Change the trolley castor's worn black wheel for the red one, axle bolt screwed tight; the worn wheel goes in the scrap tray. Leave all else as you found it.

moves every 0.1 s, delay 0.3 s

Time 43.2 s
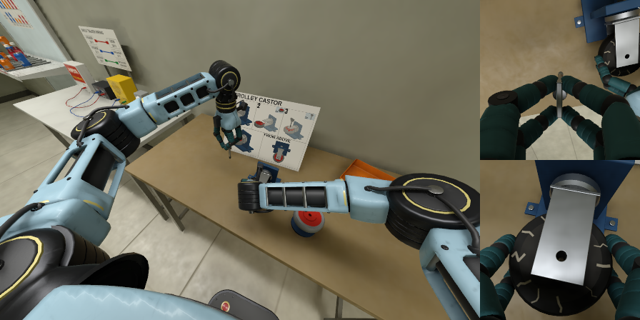C546 R519634339519577561596500471086t520450632i519552632m481552632r481450632e573561278 L492594360500600500573500432000t518507630i519492631m481492630r481507630e428557321

R489499478t499523500i500461497m500462497r500536497
R486499472t499522500i500463497m500463497r500534497 Lt500472483m500542460
R484498468m500464498r500534498
R484497466
R488492466
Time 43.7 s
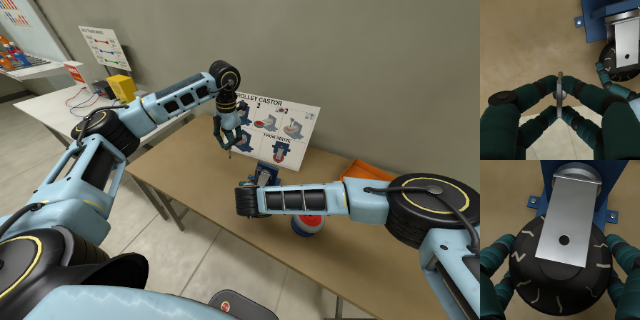C546 R517634335519577562596500471087t520449632i519552632m481552632r481450632e572561278 L492594360500600500573500432000t518507630i519492631m481492630r481507630e428557321

R495485467
R507475470
R520467474500501500500
R533464482500502500500
R543467492500504500500
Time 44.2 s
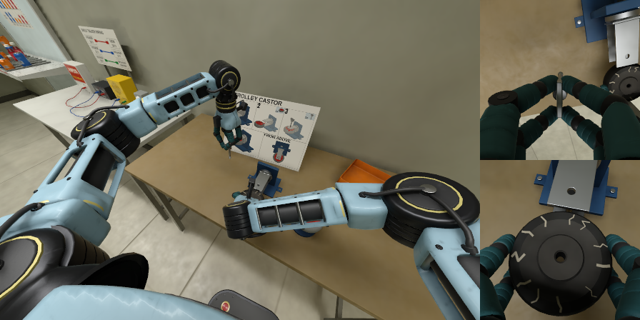C546 R511632322518577562596500471087t520449632i519552632m481552632r481450632e571560278 L492594360500600500573500432000t518507631i519492631m481492630r481507630e429557321

R552473502499505500500t498522500i501464498m501465498r501533498
R558480510498507501500
R563485516498508501500
R565488518499508501500
R565491518499508500500
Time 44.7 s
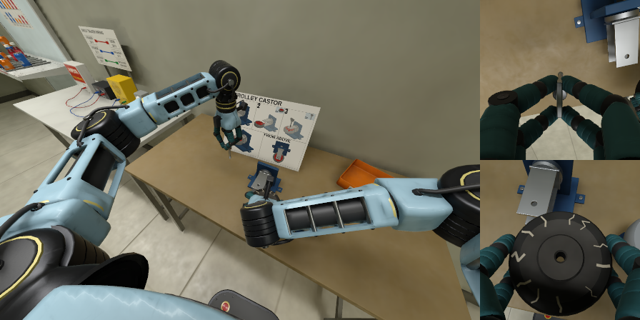C546 R524620316520577561595501469087t520449632i519552632m481552632r481450632e585552274 L492594360500600500573500432000t518507631i519492631m481492630r481507630e429557321

R565493518499508500500
R565495518499508500500i501464498m501465498r501533498e530493472
R566496519499508501500i501464498m501465498r501533498
R566497519499508501500i501464498m501465498r501533498
R565498519499508501500i501464498m501465498r501533498
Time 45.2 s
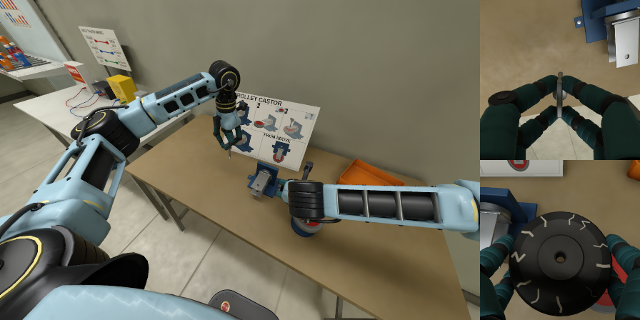C546 R550615323525579557591501459087t519449632i519552632m481552632r481450632e602548262 L491594360500600500573500432000t518507631i519492631m481492630r481507630e428557321

R565499518498508501500i501464498m501465498r501533498
R565500518499508500500i501464498m501465498r501533498
R565501518499508500500i501464498m501465498r501533498
R565502518499508500500i502464498m502465498r502533498
R565504517499509501500i502464498m502465498r502533498
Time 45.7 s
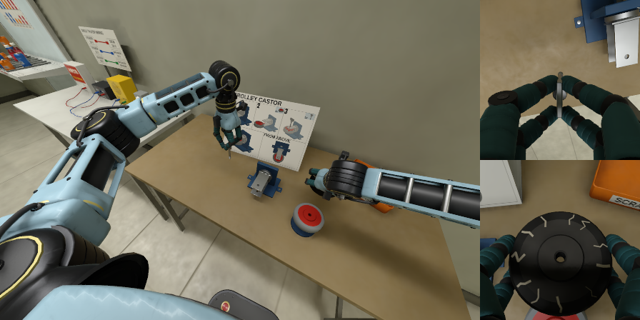C546 R577615332530580552586501449087t519449632i519552632m481552632r481450632e612547252 L491594360500600500573500432000t518507631i519492631m481492630r481507630e428557321

R565505517499509501500i502464498m502465498r502533498
R564507517499508501500i502464498m502465498r502533498e499507503
R563510517499507500500i502464498m502465498r502533498e496507507
R561513517499506500500i502464498m502465498r502533498
R558516517i502464498m502465498r502533498
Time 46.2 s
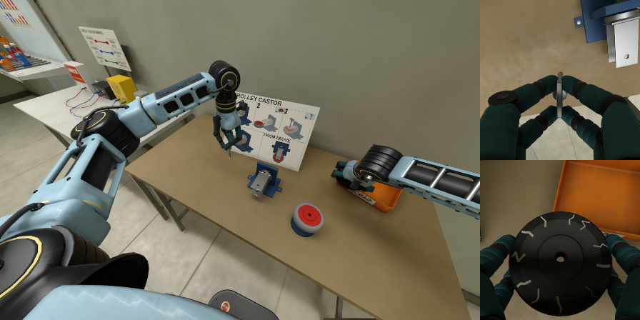C546 R604617340534582546579501439087t519449632i519552632m481552632r481450632e616550247 L491594360500600500573500432000t518507631i519492631m481492630r481507630e428557321

R553519515500503500500i502464498m502465498r502533498
R547519513i502464498m502465498r502533498
R537517510i502464498m502465498r502533498
R527513507i502464498m502465498r502533498
R515508504i502464498m502465498r502533498
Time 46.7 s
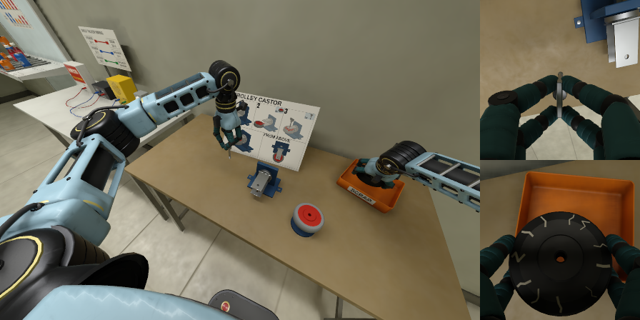C546 R629623347537584541574500433087t519449632i519552632m481552632r481450632e613555251 L491594360500600500573500432000t518507631i519492631m481492630r481507630e428557321

R507503502501500499500i502464498m502465498r502533498
R501500500i502464498m502465498r502533498
R499499499i502464498m502465498r502533498
Ri502464498m502465498r502533498
Ri502464498m502465498r502533498
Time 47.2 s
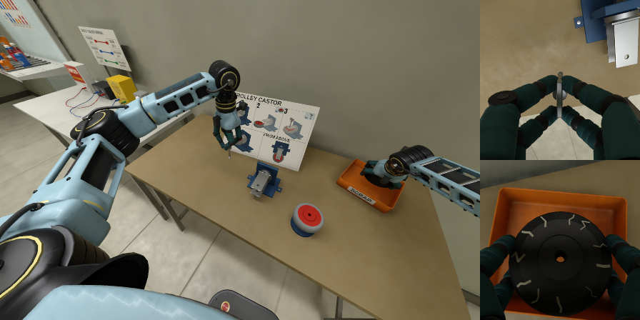C546 R641629350537583541574500432087t519449632i519552632m481552632r481450632e610560254 L491594360500600500573500432000t518507631i519492631m481492630r481507630e428557320

Ri502464498m502465498r502533498
Ri502464498m502465498r502533498
R498498499i502464498m502465498r502533498
Ri502464498m502465498r502533498
R498498499i502464498m502465498r502533498
Ri502464498m502465498r502533498
Ri502464498m502466498r502533498
Ri502464498m502466498r502533498
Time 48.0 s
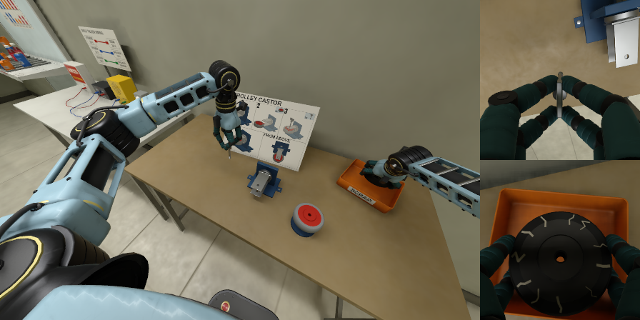C546 R641629351537583541574500432087t519449632i519552632m481552632r481450632e610560255 L491594360500600500573500432000t518507631i519492631m481492630r481507630e428557321

Ri502464498m502466498r502533498
R499499498i502464498m502465498r502533498
R499505498i502464498m502465498r502533498
R498513499i502464498m502465498r502533498
R498525499i502464498m502466498r502533498
R498532499i503464498m503466498r503533498
R498532499i503464498m503465498r503533498
R498527499i503464498m503465498r503533498
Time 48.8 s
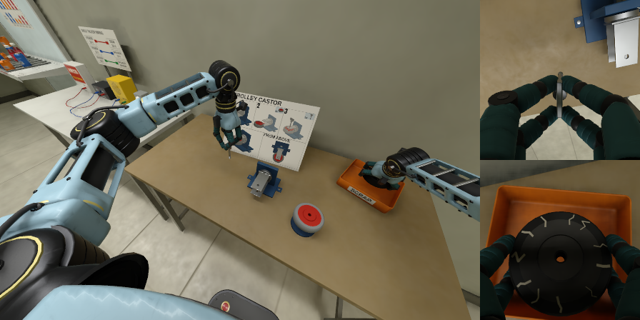C546 R641632351537583541573500432087t519449632i519552632m481552632r481450632e610561255 L491594360500600500573500432000t518507631i519492631m481492630r481507630e428557321

R498518498i503465498m503465498r503533498
R499511498i503465498m503466498r503533498
R499505498i503465498m503466498r503533498
Ri503465498m503466498r503533498 Lt500473484m500542459
Ri503465498m503466498r503533498
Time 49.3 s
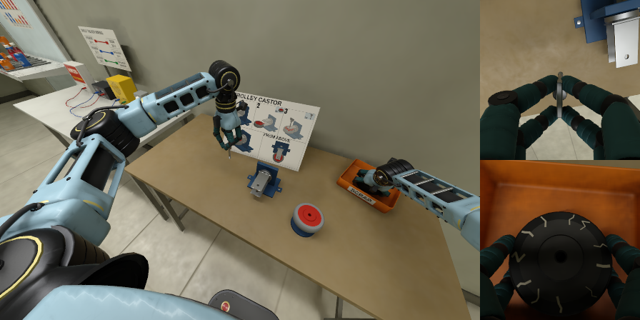C546 R640643351537583541574500432087t519449632i519552632m481552632r481450632e606568258 L491594360500600500573500432000t518507631i519492631m481492630r481507630e428557320

Ri503465498m503466498r503533498
Ri503465498m503466498r503533498
Ri503465498m503466498r503532498
R499500498t499511501i501482501m501483501r501517501
Rt500501500i500501500m500501500r500501500
Rt500498500i500502500m500502500r500498500
Rt500496500i500504500m500503500r500496500
Rt500488500i500509500m500509500r500488500
Rt499485499i500511499m500512499r500485499
Rt499490500i500508500m500512499r500485498
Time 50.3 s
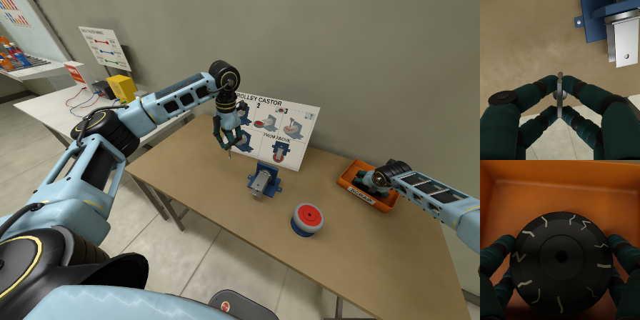C546 R640645351538583541574500432091t519448631i519555632m481555632r481449632e605569259 L491594360500600500573500432000t518507631i519492631m481493630r481507630e428557321

Rt499497500i500504500r500494499
R499496498i500501500m500501500r500499500
R498492497t500501500m500498500r500502500
R496483495
R494474492
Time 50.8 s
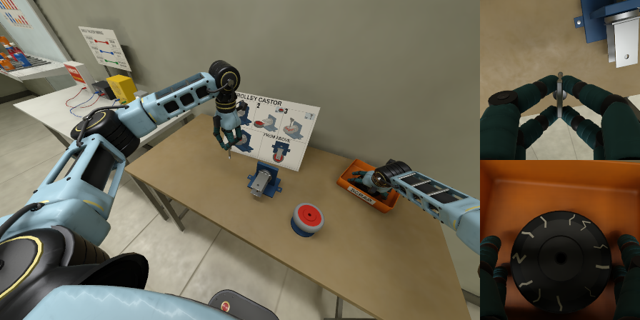C546 R640645351538583541574500432112t518433631i519566632m481568631r481432631e605569259 L491594360500600500573500432000t518507631i519492631m481493630r481507630e428557321

R489466489500498500500
R483462486500496500500
R475464483501492500500
R466470480501488500500
R457478477501483500500e518481471 Le502499501
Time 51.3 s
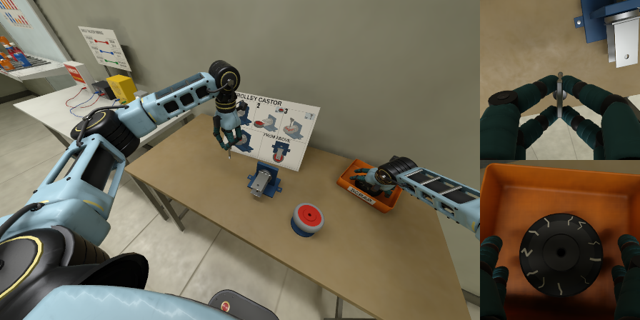C546 R639638349538583542574500433112t518434631i519566632m481566631r481434631e610564255 L491594360500600500573500432000t518507631i519492631m481493630r481507630e428557321

R451484475502479499500
R446488473502477499500
R444490471502477500500
R442491470502476500500
R442491469502476500500
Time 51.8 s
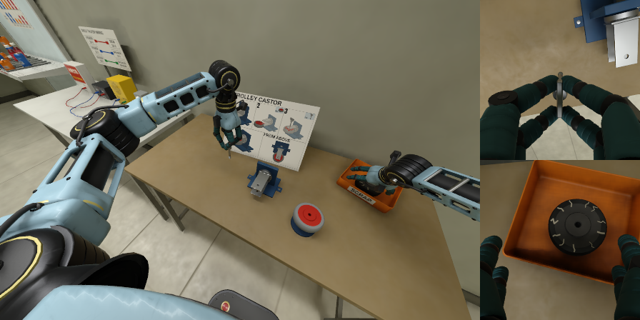C546 R625626342530581550585501447112t518434631i519566632m481566631r481434631e618555243 L491594360500600500573500432000t518507631i519492631m481493630r481507630e428557321

R442491467502476500500
R442491466501476500500e506496480
R442491465501477500500e505495482
R442492465502477500500
R442494465502477500500
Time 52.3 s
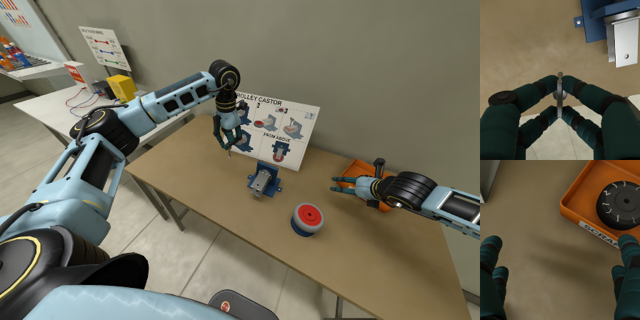C546 R601622331513579560597501477112t518434631i519566632m481566631r481434631e623553231 L491594360500600500573500432000t518507631i519492631m481493630r481507630e428557321

R443497466502477500500
R447500468501478500500
R452503471501480501500
R461503476501484501500
R470503482501488501500
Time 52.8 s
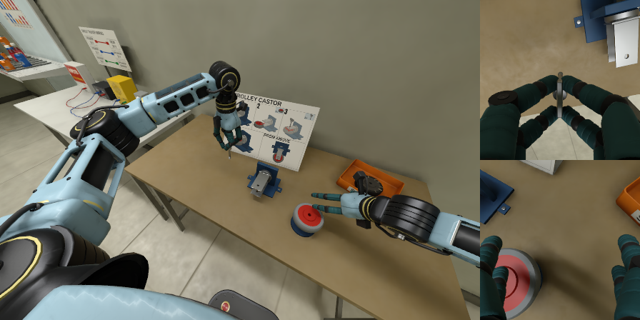C546 R578619317494577563600500509112t518434631i519566632m481566631r481434631e625553224 L491595360500600500573500432000t518507631i519492631m481493630r481507630e428557321

R481502489500492501500
R490501494
R495501497500498500500
R498500498
hold
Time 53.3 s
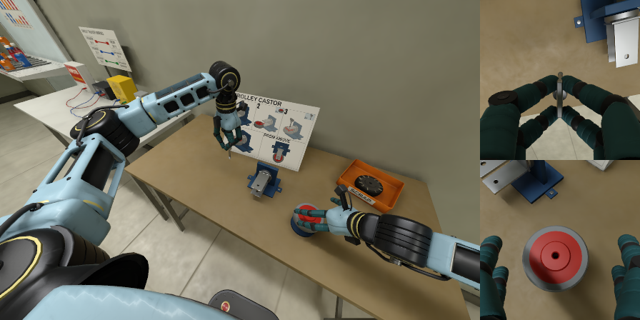C546 R562620308481576562595500530112t518434631i519566632m481566631r481434631e625555224 L491595360500600500573500432000t518507631i519492631m481493630r481507630e428557321

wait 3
R500500499
R501500499
Re499496502
hold
hold
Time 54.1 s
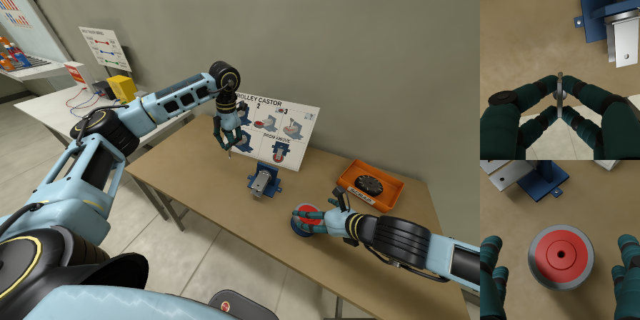C546 R561621308479576561595500532112t518434631i519566632m481566631r481434631e625555224 L491595360500600500573500432000t518507631i519492631m481493630r481507630e428557321

hold
hold
R499505501
R499512502
R498519503
R498524503
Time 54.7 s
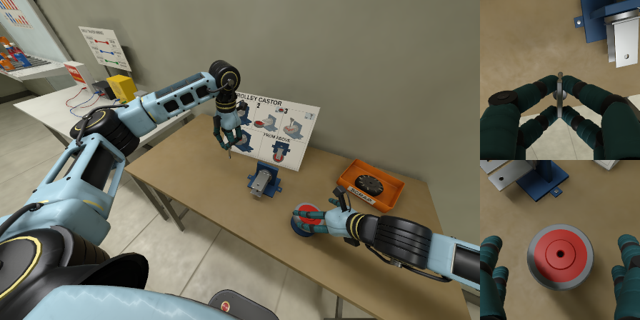C546 R561620308479576561595500532112t518434631i519566632m481566631r481434631e625553224 L491594360500600500573500432000t518507631i519492631m481493630r481507630e428557321

R498527504
R498527503
R498523503
R499517501
R499510500
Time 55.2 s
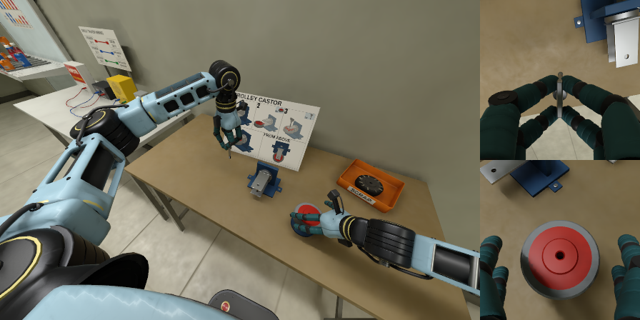C546 R561628309479576561595500532112t518434631i519566632m481566631r481434631e624557228 L491594360500600500573500432000t518507631i519492631m481493630r481507630e428557321

hold
hold
hold
hold
Rt500512500i500488500m500488500r500512500
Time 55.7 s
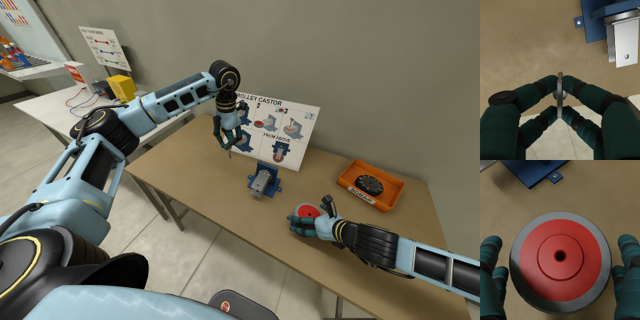C546 R560635310479576561595500532112t518434631i519566632m481566631r481434631e624561230 L491594360500600500573500432000t518507631i519492631m481493630r481507630e428557321

Lr500459461
Rt500510499i500490499m500489500r500511500
Rt500499500i500500499m500500499r500501500
Rt500510501i500484502m500483502r500517502
Rt500527500i500460499m500460498r500540498
Rt500541495i500441488m500441487r500559487
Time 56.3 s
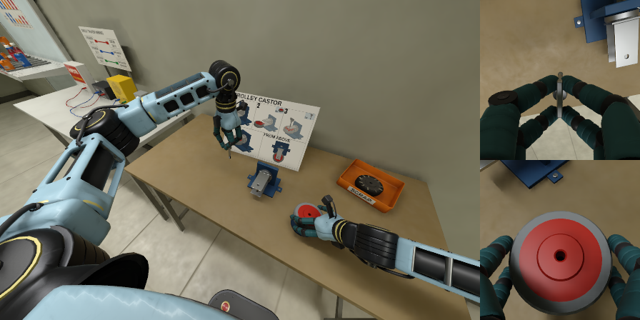C546 R560635310479576561595500532093t518446631i519555631m481554631r481445631e624561230 L491594360500600500573500432000t518507631i519492631m481493630r481507630e428557321

hold
R499498499t500534497i500447491m500448490r500551490
R498495499t499529498i500453494m500454493r500544493
R493492500500501500500t499525499i500459496m500460495r500538495
R487489500500503500500t499522500i500463498m500464497r500534497
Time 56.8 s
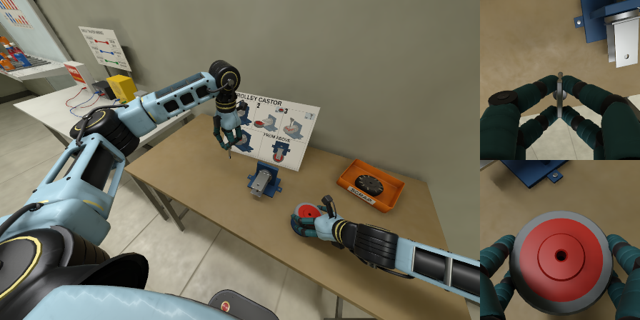C546 R560635310479576561595500532087t519450632i519553632m481551632r481451632e623561230 L491594360500600500573500432000t518507631i519492631m481493630r481507630e428557321

R476489501500507500500t499520500i500466499m500467498r500531498
R464490502501512500500t500519500i500468499m500469498r500529498e485509536
R452494502501516500500t500518500i500470499m500470499r500528499e474516551
R442498502502520500500m500471499r500527499e461523563
R436500501503523500500t499517501i500472500m500473500r500526500
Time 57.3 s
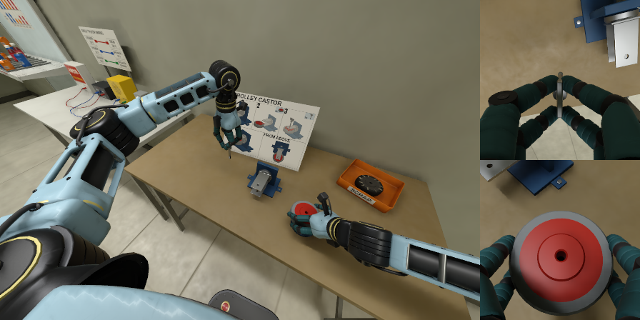C546 R555632311482577562596500527088t519449631i519553632m481552632r481450632e622561233 L491594360500600500573500432000t518507631i519492631m481493630r481507630e428557321

R433501500503525500500t499516501i500473500m500474500r500525500
R432502501503525501500t499515501i500475501m500475500r500524500
R433502503503523500500m500476500r500523500e417520553
R439502508503520500500i500473500m500475500r500524500e418502545
R449502515502516499500e426487536
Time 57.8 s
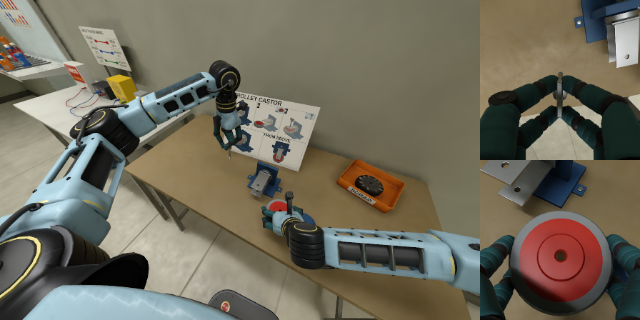C546 R532632312502575566600499497088t519449631i519553632m481552632r481450632e606571257 L491594360500600500573500432000t518507631i519492631m481493630r481507630e428557321

R464501521502512500500e445485523
R480501525501507500500e466487513
R494500525e483492506
R503499523e496496502
R507499518
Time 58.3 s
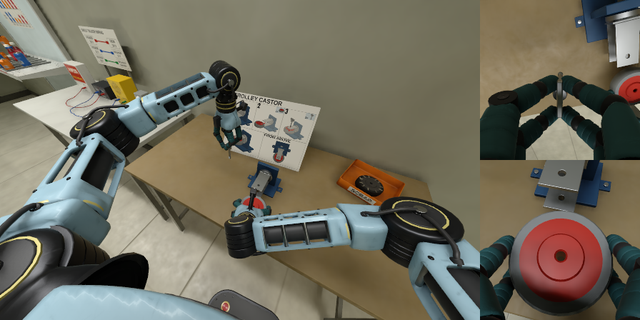C546 R512634318520573565596499472088t519449631i519553632m481552632r481449632e576573275 L492594360500600500573500432000t518507631i519492631m481493630r481507630e429557321

R507499512500499500500
R505499506
hold
hold
hold
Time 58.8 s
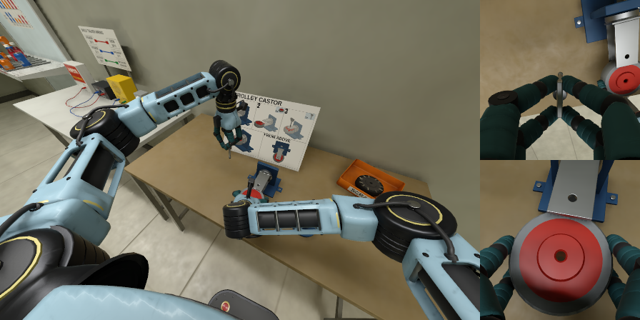C546 R512634326521573565596499470088t519449631i519553632m481552632r481449632e572571276 L492594360500600500573500432000t518507631i519492631m481493630r481507630e428557321

R501499499
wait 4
R501498498
hold
hold
hold
R503499503
R505498507
R505498508
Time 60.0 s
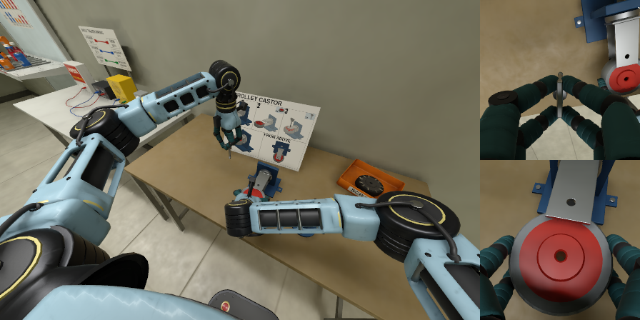C546 R513634327521573565596499471088t519449631i519553632m481552632r481449632e573571276 L492594360500600500573500432000t518507631i519492631m481493630r481507630e428557321

R504498506
hold
R502499501
R502500499
R501501499
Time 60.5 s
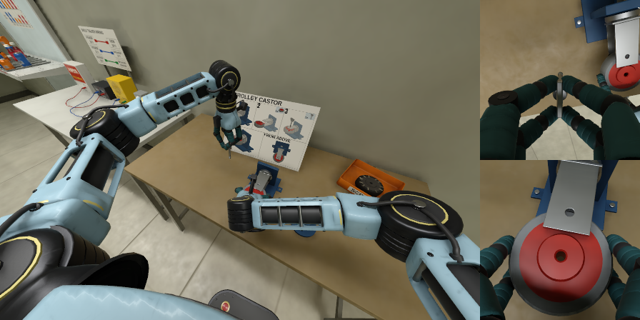C546 R514634330521573565596499471088t519449631i519553632m481552632r481449632e573570276 L492594360500600500573500432000t518507631i519492631m481493630r481507630e428557321

R501501499
hold
R501500500499500500500
R502499501498500501500
R503499502
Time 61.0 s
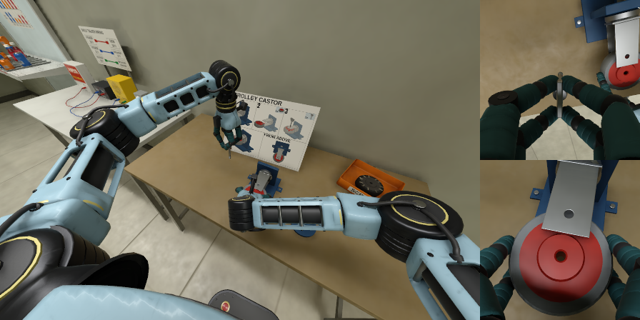C546 R514634330521573565596499471088t519449631i519553632m481552632r481449632e573571276 L492594360500600500573500432000t518507631i519492631m481493630r481507630e428557321

R503498503498500501500
R502498502498500501500
Rt500516501i501474500m501475500r501524500
R501499499
hold
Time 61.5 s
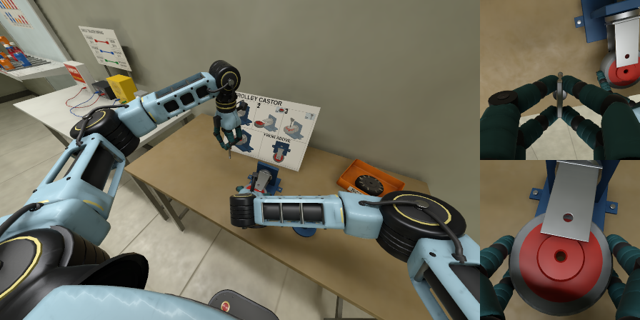C546 R515634332520575563596499471088t519449631i519553632m481552632r481449632e574570276 L492594360500600500573500432000t518507631i519492631m481493630r481507630e428557321

hold
R502499501
R503499504
R505499508500500501500
R507499511499500501500
R508499513
R509499513
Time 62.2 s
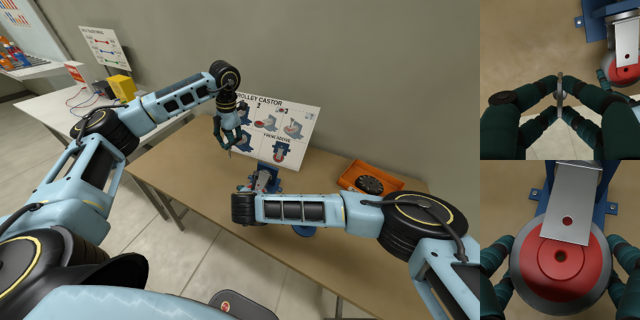C546 R515634332520576562596499471088t519449631i519553632m481552632r481449632e574570276 L492594360500600500573500432000t518507631i519492631m481493630r481507630e428557321

R508499511t499516501i501475501m501476500r501524500
R506499508
R504499505
hold
Ri501474500m501475500r501524500
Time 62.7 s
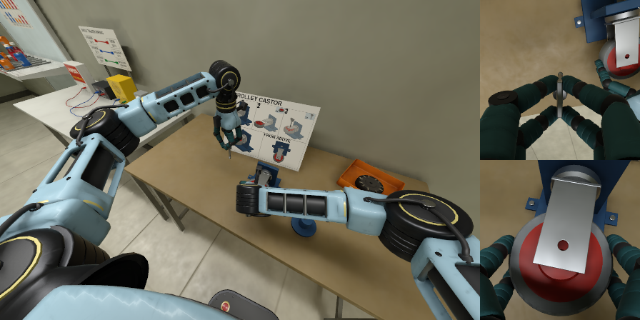C546 R518634338519577561596499471088t519449631i519553632m481552632r481449632e575570276 L492594360500600500573500432000t518507631i519492631m481493630r481507630e428557321

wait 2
Rt500508501i501487501m501488501r501512501
Rt500501500i500501500m500501500r500501500
Rt500498500i500502500m500502500r500498500
Rt500496500i500504500m500504500r500496500
Rt500488500i500509500m500510500r500489500
Rt500486500i500510500m500513500r500485500
Rt500491500i500507500m500509500r500489500
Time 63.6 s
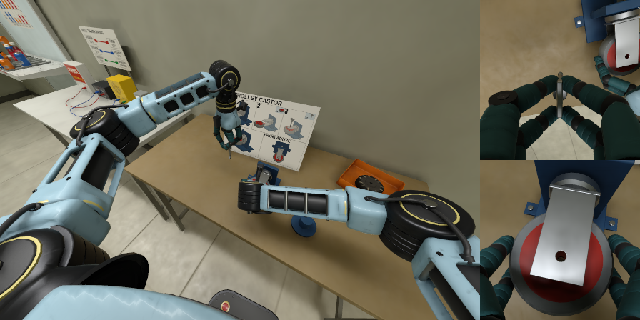C546 R519634339519577562596499471092t519447631i519556631m481554631r481448632e576570276 L492594360500600500573500432000t518507631i519492631m481493630r481507630e428557321

Rr500495499
R500498497
R499495495
R498489490
R496482485
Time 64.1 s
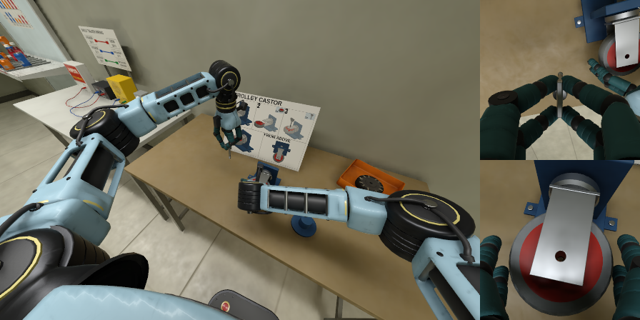C546 R519634339519576562596499471112t519434631i519566631m481566632r481434632e576569276 L492594360500600500573500432000t518507631i519492631m481493630r481507630e428557321

R497476479
R501472476
R510473475 L503499497
R524478476 L506501494
R539483478 L514503489
